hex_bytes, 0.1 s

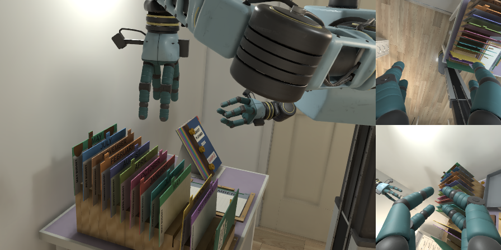R 135 344 1106, -92 -3 -39, -26 80 54, 13, tips 19 -15 131, 19 15 131, -19 15 131, -19 -15 131. L -41 202 687, 0 100 0, 11 0 99, 112, tips 19 66 131, 19 -66 131, -19 -66 131, -19 66 131. Base. Camera 663, 2 33 94, 100 -6 0

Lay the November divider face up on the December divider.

8B27B689E86A797756E27800800800800800800800800800800800800800800800800800800000800800800800800800800800800800800800800800800
